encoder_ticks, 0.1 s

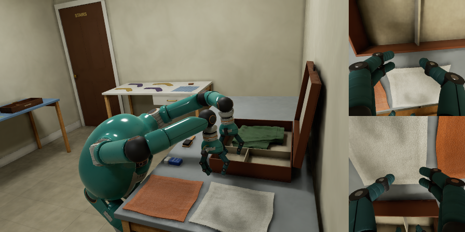R joints 136 55 -82 84 -77 94 62, 583 -102 934, 10 -1 -99, -99 4 -10, 45, tips 0 -32 145, 12 31 147, -12 31 147. L joints 137 53 -83 80 -76 93 54, 597 96 932, 10 0 -99, 99 -6 10, 46, tips 0 32 145, 12 -31 147, -12 -30 146. Torso joints 312. Base. Camera 908 -992 1506, -46 83 -31, 89 45 -10
3599,2675,1120,3006,1176,3113,2751,45,0,-32,145,12,31,147,-12,31,147,3602,2651,1106,2959,1179,3102,2661,46,0,32,145,12,-31,147,-12,-30,146,312,0,0,2048

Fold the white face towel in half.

3598,2674,1120,3004,1176,3113,2750,46,0,-32,145,12,31,147,-12,31,147,3602,2650,1106,2957,1179,3102,2660,46,0,32,145,12,-31,147,-12,-31,146,312,0,-6,2047
